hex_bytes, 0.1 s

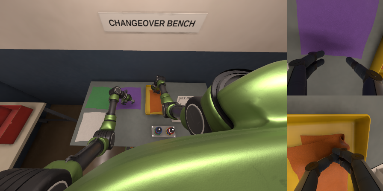R 162 937 532, 34 94 0, 94 -34 -2, 0, tips 0 2 141, 12 1 144, -12 -1 144. L -149 870 373, 0 100 0, 100 0 1, 54, tips 0 36 146, 12 -35 147, -12 -34 146. Base. Head -22 62. Camera 957, 0 88 47, 100 0 0

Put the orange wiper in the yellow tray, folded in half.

8028077F4800800800FFF800800800800800800800800800800800800800800800919800800800800800800800800800800800800800800
